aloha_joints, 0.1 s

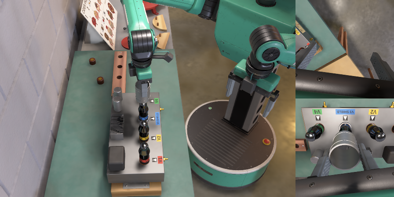R joints 117 27 -107 82 -66 90 -93, 650 -140 286, 0 0 -100, 59 81 0, 53. L joints 127 37 -101 84 -62 105 -131, 590 221 422, 0 0 -100, 0 100 0, 110. Torso joints 549. Base. Camera 1235 416 1094, -51 -46 -73, -67 74 -1
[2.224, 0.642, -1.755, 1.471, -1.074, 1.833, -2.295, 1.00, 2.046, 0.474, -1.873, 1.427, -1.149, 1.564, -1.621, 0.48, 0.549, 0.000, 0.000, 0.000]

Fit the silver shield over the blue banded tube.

[2.224, 0.643, -1.755, 1.472, -1.074, 1.833, -2.295, 1.00, 2.037, 0.473, -1.872, 1.431, -1.152, 1.556, -1.615, 0.39, 0.549, 0.000, 0.000, 0.000]
